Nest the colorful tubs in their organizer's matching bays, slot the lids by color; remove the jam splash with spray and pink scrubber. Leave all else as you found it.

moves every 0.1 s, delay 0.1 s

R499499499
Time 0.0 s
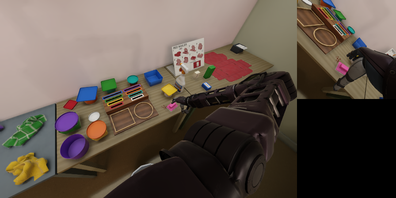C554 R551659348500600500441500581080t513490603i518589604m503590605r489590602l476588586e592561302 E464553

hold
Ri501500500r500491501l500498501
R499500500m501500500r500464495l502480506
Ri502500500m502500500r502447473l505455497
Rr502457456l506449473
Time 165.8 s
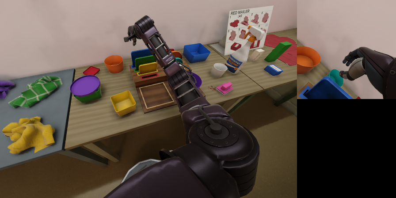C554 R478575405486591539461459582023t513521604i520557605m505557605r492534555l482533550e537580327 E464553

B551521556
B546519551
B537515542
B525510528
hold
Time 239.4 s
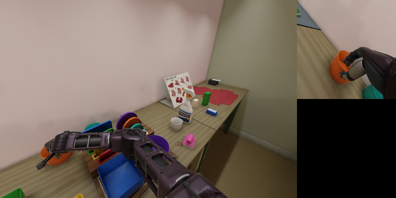C527 R389620335474596514416471546026t512520604i518559605m503558605r489559602l477561592e488581319 E458526

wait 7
R500499499
hold
hold
Rt500506500i500495500m500496500r500494500l500495500
hold
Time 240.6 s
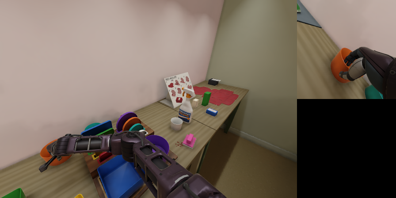C527 R389623335474596514416471546025t512520604i518558605m503558605r489559602l477561592e487584318 E458526

Ri500495500m500496500r500494500l500495500
Rt500505500i500495500m500496500r500494500l500495500
Rt500504500i500495500m500496500r500494500l500495500
Rt500504500i500495500m500496500r500494500l500495500
Rt500505500i500495500m500495500r500494500l500495500
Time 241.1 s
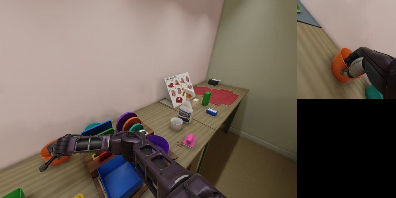C527 R389623335474596514416471546010t512528605i518550605m503551605r489549603l477552592e487584318 E458526

Rt500505500i500495500m500495500r500494500l500495500
Rt500505500i500494500m500495500l500495500
Rt500500499i499499499m500495500l500496500
Rt500501499i499498499m500497500r500498499l500496500
Rt501511496i499493497m500500499r501497499l500496500
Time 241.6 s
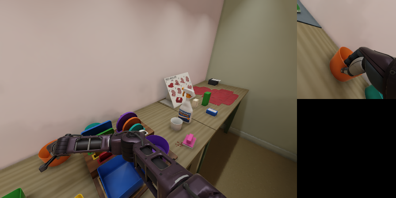C527 R389623335474596514416471546002t512531605i518546606m503544605r489543603l477545592e487584318 E458526

Rt502518494i500490497m500499498l500498500
Rr500498500
Ri499489496r500498499l501499499
Rt500515495r500497499
hold
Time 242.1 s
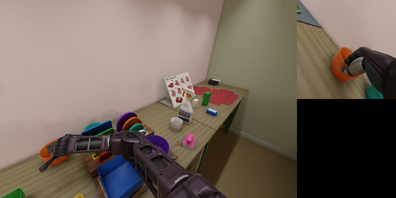C527 R389623335474596514416471546000t514533604i518546606m503543604r489541602l477543592e487584318 E458526

Rt500515494r501497499l499500500
hold
R500498499
R500492499
R500485499
R500481498e500487504
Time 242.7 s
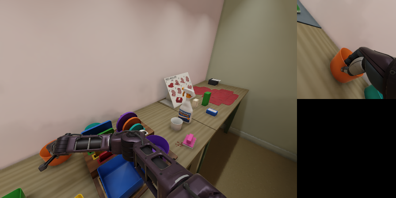C527 R389621335474596514416471546000t513533605i518546606m503543604r490540603l477543592e487583318 E458526

R500481498
R500487499t499516493i499487495m500499500l501499500
R500494499t500518492m500498499r501497498
Rt500520491i499485494r501496498
hold
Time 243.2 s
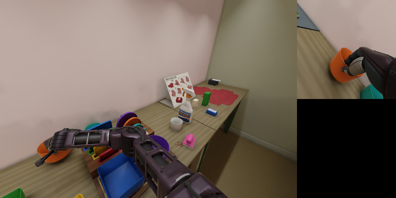C527 R389615335474596514416471546000t513534604i518546606m503543604r490540602l477543592e487579319 E458526

Ri498486494r500497498
Rl500498499 B498502498
B491508493
R500498498501500500500 B482517486
B474526479
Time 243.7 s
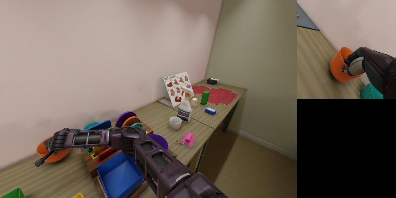C527 R389616334474596513416471546000t514533605i519546606m503542603r489540602l478543592e487579319 E458526

B466534473
B460540468
B457544465
B456545463
R500501500t498520491 B456544463
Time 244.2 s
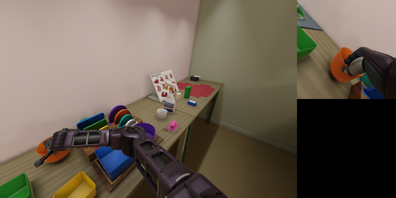C527 R388615335474596514416471546000t514533605i519546606m503542603r489540602l478543592e486579322 E458526

B459541466
B463537470
B469532475
B476524480
B485515487
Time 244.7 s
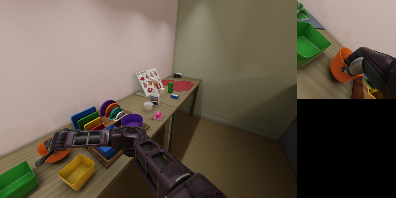C527 R389615335474596514416471546000t513533604i519546606m503542603r489540602l477543592e487579322 E458526

hold
hold
hold
hold
hold
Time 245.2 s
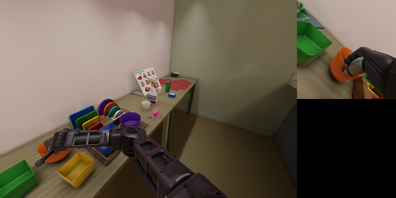C527 R389616335475596514416471546000t513533604i519546606m503542603r489540602l477543592e488579319 E458526

R506487498500501500500
R512476500500503500500
R520463501500505500500
R526456500501506500500
R534453503501507500500
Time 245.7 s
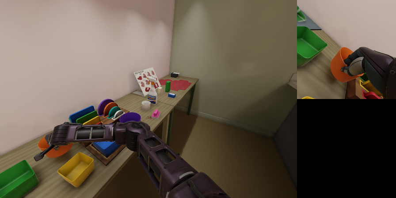C527 R394605335475596515418471550000t513533604i519546606m503542603r489540602l477543592e491576322 E458526

R542455506500508500500e533477517
R550462510500508500500e540480517
R556472513500508500500e545486515
R558483516500507500500e552490513
R560491519500507499500e557489510
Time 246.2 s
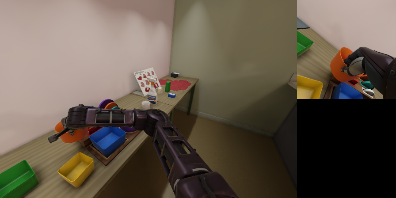C527 R417588340477595519426470560000t513533604i519546606m503542603r489540602l477543592e508567330 E458526

R560498523499507499500t497520491r501496498l499499500e558490506
R558501527499506499500e556495501
R555506532500505500500e555501497
R551506537500504500500e551504494
R547509541500504500500
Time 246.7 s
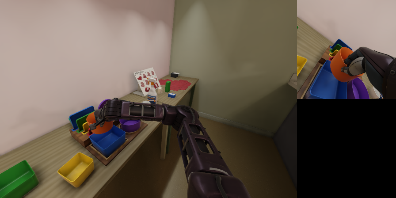C527 R445588354478595521432470567000t513533604i519546606m503542603r489540602l477543592e535565332 E458526

R543511545500503499500
R539511548l501498499
R535512549501502500500
R531510545
R526509538
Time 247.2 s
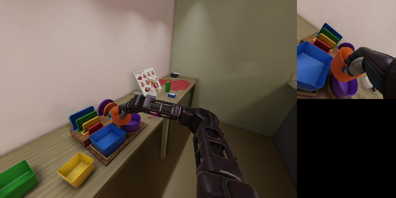C527 R465594377480596521435471570000t513533604i519546606m503542603r489540602l477542592e551567329 E458526

R519506528500501500500
R513504519
R506502509
R502500502
hold
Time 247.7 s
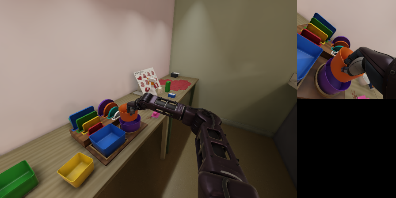C527 R472597389480596521435471571000t513533604i519546606m503542603r489540602l477542592e553567328 E458526

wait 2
R500507501500500500500
R501516503499500500500
R501524503
R500527502499500499500
R499527501498500498500
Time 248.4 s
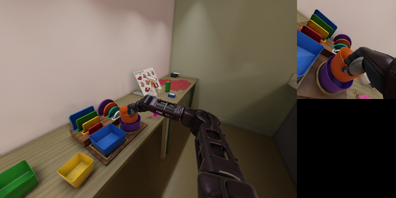C527 R473602390480596520435472571000t513533604i519546606m503542603r489540602l477542592e553569328 E458526

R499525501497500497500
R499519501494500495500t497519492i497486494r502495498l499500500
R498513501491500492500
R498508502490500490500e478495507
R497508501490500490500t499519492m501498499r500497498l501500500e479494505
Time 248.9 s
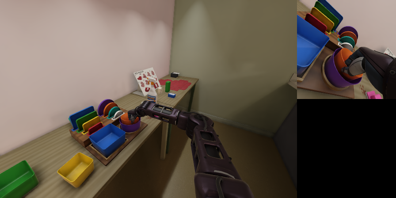C527 R472614391487598512434483573000t511533604i514546606m503543603r490540602l477542591e548572329 E458526

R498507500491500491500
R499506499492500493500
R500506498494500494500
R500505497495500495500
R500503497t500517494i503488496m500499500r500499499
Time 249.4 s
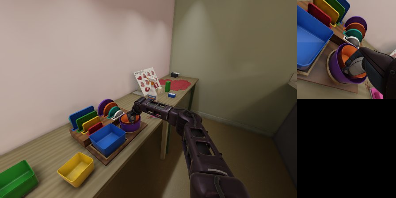C527 R472617391501600497433503574000t511533604i514545606m504543603r490539601l477542591e539570331 E458526

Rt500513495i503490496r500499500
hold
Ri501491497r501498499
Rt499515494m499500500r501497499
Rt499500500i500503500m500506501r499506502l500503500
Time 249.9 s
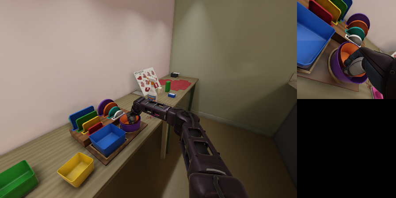C527 R472618390503600494433507574000t511532605i518545606m504543604r490540602l478542591e537570331 E458526

Rt499500500i499504501m501504500r500504500
Rm501504500r500504500l500503500
Rt500501500i498504501m500504500r500504500l499504500
Ri498504500m500505500r499506501l499505501
Ri499504501m500505501r499506501l499506501
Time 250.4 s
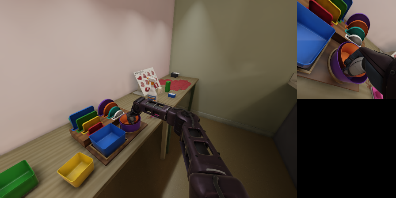C527 R472618390503600494433507574005t510531605i516550607m504549604r489546603l477547591e537570331 E458526

Ri500504500m500506501r499506501l500506501
Ri501504500m500506501r499507501l500505500
Ri501504501m500506501r499507501l500505500
Ri501504501m500505501l501505500
Ri500504500m500503500l501506500
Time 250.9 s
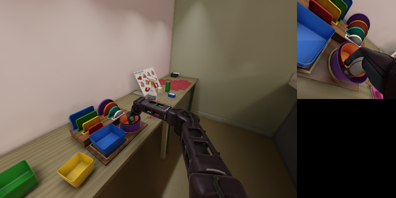C527 R472618390503600494433507574012t511531605i516555608m504558605r488557604l477555592e537570331 E458526

Ri500504500l500505500
Rl499505499
Ri500504500
Ri500504500 E507503
E529515
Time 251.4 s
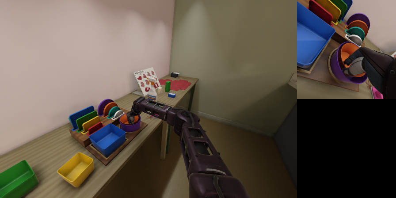C527 R472618390503600494433507574014t511531605i516556608m504560605r488558604l477562591e537570331 E458526

E561532
E592548
E609557
E607556
E584544
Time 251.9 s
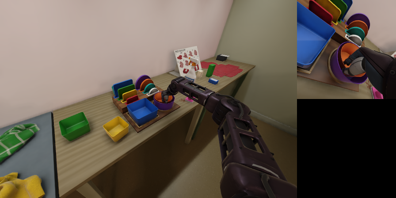C539 R538613390501600493466507594014t511531605i516556608m504560605r488558604l476563591e575565311 E481538

hold
hold
hold
hold
hold
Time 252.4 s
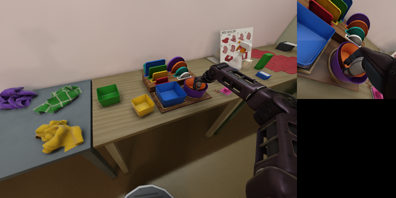C545 R574610378499600493488507599014t511531605i516556608m504560605r488558604l476563591e593562293 E494545

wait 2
R499487499t502496499i501495497m499491500r502493498l500492500
R498476499t502495499
R490469498501499500500t502495498l500493500
R478474496502497500500t501498500l501496500
R461483494503495500500
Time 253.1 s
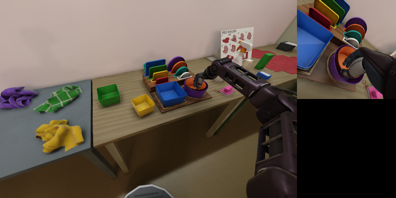C545 R573603378499600494488506599011t513527604i517551605m503552605r489552603l476555591e593560293 E494545

R447493491504494500500t500501501
R438498490505493501500e495500504
R435499490506492501500
R435499490505492502500
R434499490505492502500
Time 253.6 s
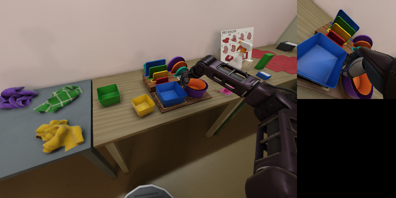C545 R549599375499600501478499598011t513527605i517551605m503551605r489551602l477553591e591559295 E494545

R435500491505492502500
R434500490506492502500
R435500490506493502500e475503516
R435499490505493502500
R435499490505492502500
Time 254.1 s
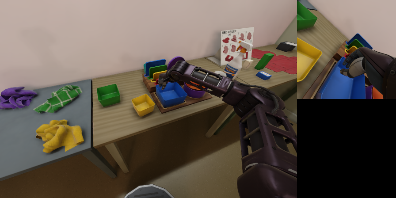C545 R517599370495599510466489593011t513528605i517551605m503551605r489551602l477553591e580562302 E494545

R435499490505492502500
R435500490506492502500
R435499491506493502500e459504513
R436499491505493503500e458503511
R436499490505492503500e456504509
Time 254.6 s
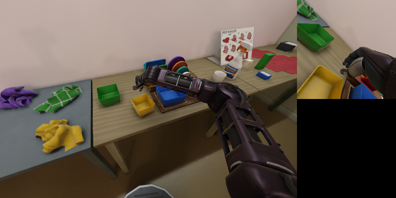C545 R485599366491598518454480587011t513528605i517551605m503551605r489551602l477553591e562564310 E494545

R436501490505492503500e454507506
R437500491505492503500e452505504
R443500491505493503500e457504501
R451499492504494502500
R464499494503496502500
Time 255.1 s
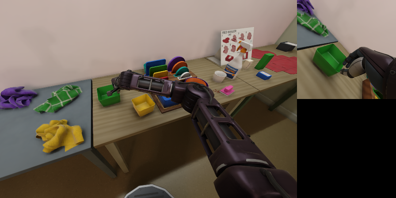C545 R454599362483596523445471578011t513528605i517551605m503551605r489551602l477553591e540566313 E494545

R475499496502497502500
R488499498502499501500
R495499498
hold
hold
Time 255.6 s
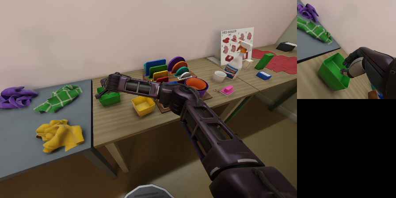C545 R443599361480595526442468575011t513528605i517551605m503551605r489551602l477553591e530567312 E494545

hold
R499510500t499492500i500507500m500508500r500508500l500508500
R499521500
R498531501m500506500
R498532502
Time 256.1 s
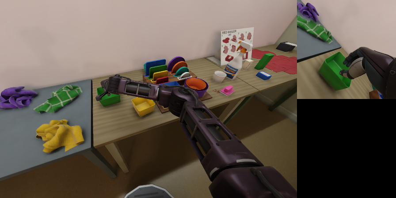C545 R443603361480595526442467575021t512522605i517556605m503557605r489557603l477559592e530569312 E494545

R498528501
R499522501
R500512501
hold
hold
